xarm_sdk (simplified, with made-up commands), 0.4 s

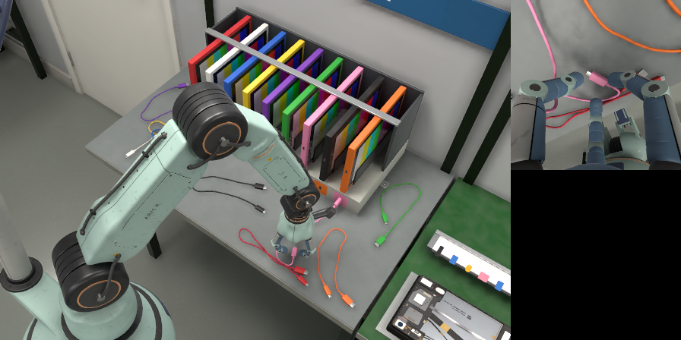R 397 -193 36, 1 -1 -100, -90 -43 0, 35, tips 0 -26 147, 22 13 146, -22 13 147. Base. Camera -185 -526 1205, 48 38 -79, 61 -79 -1
arm.set_servo_cartesian([397.0, -193.0, 35.7, -179.8, -0.6, -64.3])
arm.set_gripper_position(211)
arm.move_thumb(0.0, -25.8, 146.8)
arm.move_index(21.9, 12.7, 146.5)
arm.move_middle(-22.3, 13.1, 146.8)
base.move(0.0, 0.0, 0.0)

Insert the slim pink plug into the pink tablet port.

arm.set_servo_cartesian([396.0, -195.8, 29.5, -179.8, -0.6, -64.8])
arm.set_gripper_position(229)
arm.move_thumb(0.0, -26.8, 146.8)
arm.move_index(23.9, 13.7, 146.4)
arm.move_middle(-23.3, 14.1, 146.8)
